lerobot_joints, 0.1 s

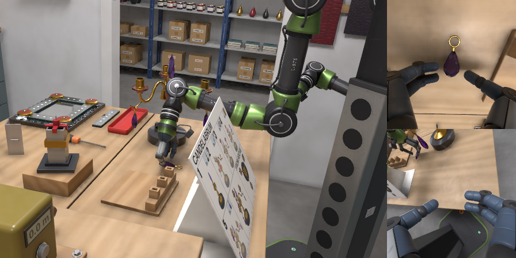R joints -22 -28 131 71 -91 59, 265 49 138, 24 69 -68, 76 -57 -31, 44, tips 0 -31 129, 12 30 131, -12 30 131. L joints 47 -6 109 -40 -97 -103, 269 522 18, 0 0 -100, -65 76 0, 42, tips 0 30 129, 12 -29 131, -12 -29 131. Torso joints 634. Base. Camera -645 1080 602, 74 -54 -39, -55 -83 9
{"right_j1.pos": -22.1, "right_j2.pos": -28.0, "right_j3.pos": 131.2, "right_j4.pos": 70.8, "right_j5.pos": -91.2, "right_j6.pos": 58.8, "right_grip.pos": 35, "right_thumb_x.pos": 0.0, "right_thumb_y.pos": -31.1, "right_thumb_z.pos": 129.4, "right_index_x.pos": 11.5, "right_index_y.pos": 29.9, "right_index_z.pos": 130.6, "right_middle_x.pos": -11.5, "right_middle_y.pos": 29.7, "right_middle_z.pos": 130.8, "left_j1.pos": 46.5, "left_j2.pos": -5.9, "left_j3.pos": 109.2, "left_j4.pos": -40.0, "left_j5.pos": -96.6, "left_j6.pos": -103.2, "left_grip.pos": 33, "left_thumb_x.pos": 0.0, "left_thumb_y.pos": 30.2, "left_thumb_z.pos": 129.3, "left_index_x.pos": 11.5, "left_index_y.pos": -28.8, "left_index_z.pos": 130.8, "left_middle_x.pos": -11.5, "left_middle_y.pos": -28.9, "left_middle_z.pos": 130.9, "t1.pos": 634.0, "forward.pos": 0.0, "left.pos": 0.0, "turn_left.pos": 0.0}

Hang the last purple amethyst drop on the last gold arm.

{"right_j1.pos": -22.1, "right_j2.pos": -28.0, "right_j3.pos": 131.2, "right_j4.pos": 70.8, "right_j5.pos": -91.2, "right_j6.pos": 58.8, "right_grip.pos": 35, "right_thumb_x.pos": 0.0, "right_thumb_y.pos": -31.2, "right_thumb_z.pos": 129.3, "right_index_x.pos": 11.5, "right_index_y.pos": 30.0, "right_index_z.pos": 130.5, "right_middle_x.pos": -11.5, "right_middle_y.pos": 29.6, "right_middle_z.pos": 130.6, "left_j1.pos": 46.6, "left_j2.pos": -6.2, "left_j3.pos": 107.1, "left_j4.pos": -39.8, "left_j5.pos": -94.6, "left_j6.pos": -101.6, "left_grip.pos": 33, "left_thumb_x.pos": 0.0, "left_thumb_y.pos": 30.0, "left_thumb_z.pos": 129.3, "left_index_x.pos": 11.5, "left_index_y.pos": -29.3, "left_index_z.pos": 130.9, "left_middle_x.pos": -11.5, "left_middle_y.pos": -29.5, "left_middle_z.pos": 131.0, "t1.pos": 634.0, "forward.pos": 0.1, "left.pos": 0.0, "turn_left.pos": 0.0}
